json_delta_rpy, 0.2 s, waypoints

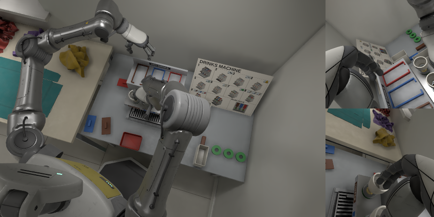R 513 79 283, 1 0 -100, 14 99 0, 72, tips 11 6 134, 25 95 136, 7 95 135, -11 44 71. L 654 177 460, 0 0 -100, -35 94 0, 73, tips 11 -6 134, 26 -96 136, 7 -96 135, -11 -44 71. Base. Camera 258 -215 1271, 27 19 -94, 56 -83 0

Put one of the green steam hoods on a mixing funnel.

{"right": {"position": {"x": -23.8, "y": -101.2, "z": -1.0}, "rotation": {"roll": -0.4, "pitch": 0.5, "yaw": -14.8}, "thumb": {"thumb_x": -0.2, "thumb_y": 0.1, "thumb_z": 0.0}, "index": {"index_x": 0.9, "index_y": 0.1, "index_z": 0.0}, "middle": {"middle_x": 0.0, "middle_y": 0.2, "middle_z": 0.0}, "ring": {"ring_x": 0.0, "ring_y": 0.4, "ring_z": -0.8}}, "left": {"position": {"x": -0.2, "y": 0.6, "z": 0.4}, "rotation": {"roll": 0.1, "pitch": 0.0, "yaw": 0.0}, "thumb": {"thumb_x": -0.1, "thumb_y": 0.2, "thumb_z": 0.0}, "index": {"index_x": 0.0, "index_y": -0.6, "index_z": 0.0}, "middle": {"middle_x": 0.0, "middle_y": -0.6, "middle_z": 0.0}, "ring": {"ring_x": 0.0, "ring_y": -0.5, "ring_z": -1.1}}, "base": {"forward": 0.0, "left": -0.1, "turn_left": -0.1}}
